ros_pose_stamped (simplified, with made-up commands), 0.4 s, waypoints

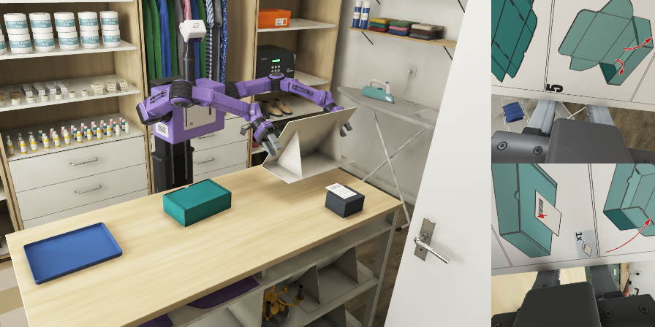R 597 27 228, 81 -13 -57, 57 -8 82, 40. L 664 472 224, 81 -12 -58, -57 8 -82, 41. Base. Camera 1609 -1186 923, -63 64 -44, 70 71 4
right_pose: {position: {x: 0.5973, y: 0.0273, z: 0.2281}, orientation: {x: 0.672, y: 0.579, z: 0.300, w: 0.351}}
right_gripper: {position: 0.0401}
left_pose: {position: {x: 0.6641, y: 0.4719, z: 0.2244}, orientation: {x: -0.582, y: 0.670, z: -0.349, w: 0.300}}
left_gripper: {position: 0.0405}
base: {forward: 0.0000, left: 0.0000, turn_left: 0.000}

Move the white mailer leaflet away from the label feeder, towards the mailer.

right_pose: {position: {x: 0.6177, y: -0.0525, z: 0.2539}, orientation: {x: 0.666, y: 0.586, z: 0.307, w: 0.344}}
right_gripper: {position: 0.0400}
left_pose: {position: {x: 0.6728, y: 0.3870, z: 0.2525}, orientation: {x: -0.589, y: 0.663, z: -0.349, w: 0.304}}
left_gripper: {position: 0.0403}
